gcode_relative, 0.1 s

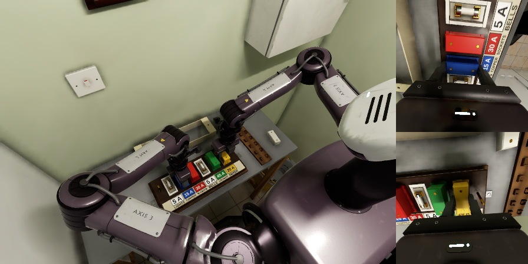R 405 -39 918, 1 0 -100, 0 -100 0, 31. L 405 177 918, 1 0 -100, -100 0 -1, 71. Base. Camera 83 298 1734, 48 -30 -82, -51 -86 2

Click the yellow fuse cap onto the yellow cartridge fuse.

T1 G91 G1 X0.2 Y0.2 Z2.9 A0.0 B0.0 C0.0 S21.7
T2 G91 G1 X0.1 Y0.2 Z1.9 A0.0 B0.0 C0.0 S61.3
